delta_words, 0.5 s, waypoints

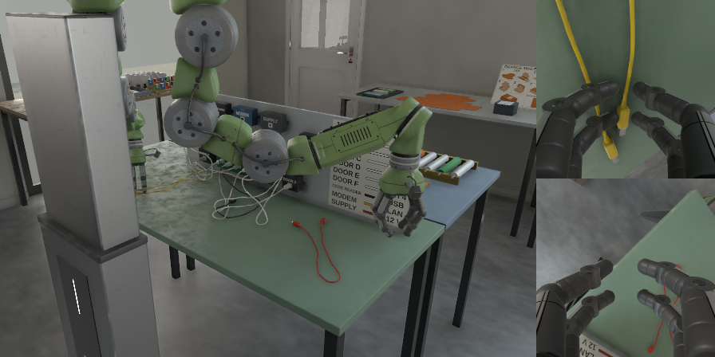R 293 479 891, 0 100 0, -100 0 -9, 24, tips 19 -20 147, 18 20 147, -18 20 147, -18 -20 147. L -476 643 1490, 9 95 -30, 25 -32 -91, 13, tips 18 14 146, 18 -15 146, -18 -14 146, -18 14 146. Base. Camera 665, 0 37 93, 100 0 0

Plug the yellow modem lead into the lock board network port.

R right 0 open 1t500501500i500501500m500500500r500500500 L right 2 down 3 near 11 tipaway 4 ccw 2 tipleft 1 open 1t500500500i500500500m500500501r500500500 B500500500
